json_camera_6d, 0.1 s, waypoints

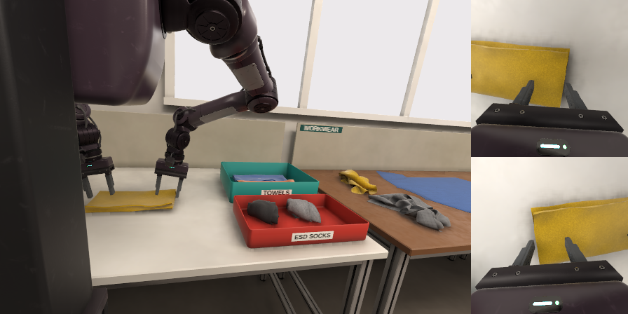R -253 133 788, -24 95 19, -95 -19 -24, 62. L -474 125 744, 10 96 26, -98 14 -15, 62. Base. Camera 1191, 7 -97 -23
{"right": {"position": [-0.253, 0.133, 0.788], "rotation": [0.188, 0.238, -0.953, -0.953, -0.192, -0.236], "gripper": 0.062}, "left": {"position": [-0.474, 0.125, 0.744], "rotation": [0.182, 0.236, -0.955, -0.979, 0.138, -0.153], "gripper": 0.062}, "base": [0.000, 0.000, 0.000]}

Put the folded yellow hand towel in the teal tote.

{"right": {"position": [-0.254, 0.151, 0.793], "rotation": [0.192, 0.239, -0.952, -0.952, -0.188, -0.240], "gripper": 0.062}, "left": {"position": [-0.476, 0.144, 0.748], "rotation": [0.180, 0.241, -0.954, -0.979, 0.141, -0.149], "gripper": 0.062}, "base": [0.000, 0.000, 0.000]}
